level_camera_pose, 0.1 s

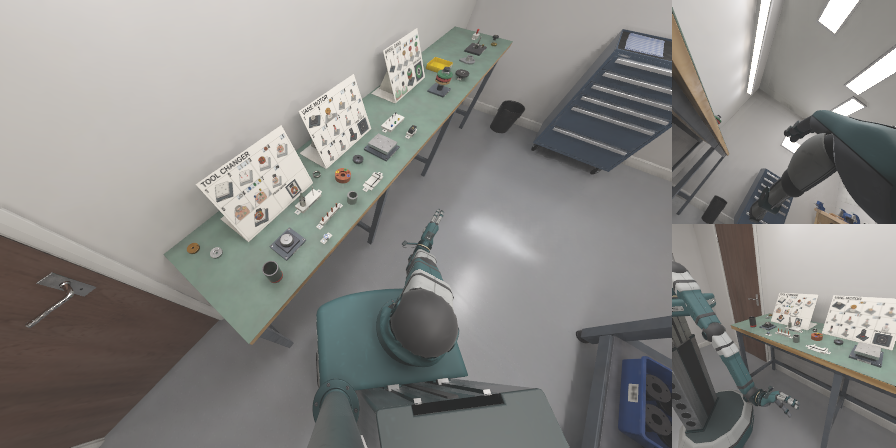R 489 977 624, 45 34 83, 25 -94 24, 96, tips 15 -12 123, 21 106 124, 4 106 125. Base. Camera 1736, 0 85 52, 100 0 0
R622744406545534583525406524096t500500500i500500500m500500500 B500500500

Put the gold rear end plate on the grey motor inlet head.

R622745405545534583526407525096
